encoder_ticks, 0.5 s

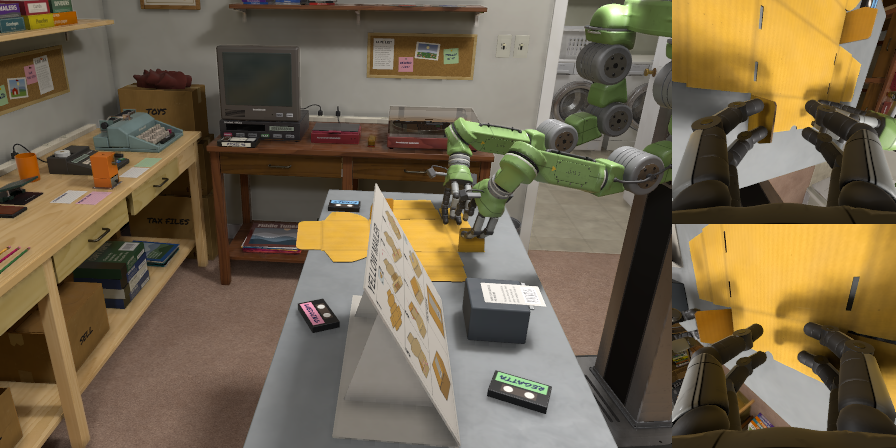R joints -8 -18 77 42 67 -105 133, 530 5 911, 14 59 -80, 4 -81 -59, 45, tips 18 -30 146, 18 30 147, -18 24 145, -18 -30 146. L joints 13 -22 89 37 77 -118 133, 539 149 959, 23 -56 -79, 9 -80 59, 45, tips 18 31 146, 18 -31 146, -18 -28 147, -18 31 146. Torso joints 717. Base. Camera 961 1432 1522, -6 -91 -40, -100 6 1
1962,1847,2921,2526,2814,857,3561,45,18,-30,146,18,30,147,-18,24,145,-18,-30,146,2195,1802,3062,2471,2922,704,3565,45,18,31,146,18,-31,146,-18,-28,147,-18,31,146,717,0,0,2048

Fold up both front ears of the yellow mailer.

1963,1846,2908,2526,2813,873,3546,46,18,-30,146,18,31,147,-18,51,149,-18,-30,146,2127,1778,3030,2498,2863,795,3552,45,18,30,146,18,-31,146,-18,-28,146,-18,31,146,717,0,0,2048
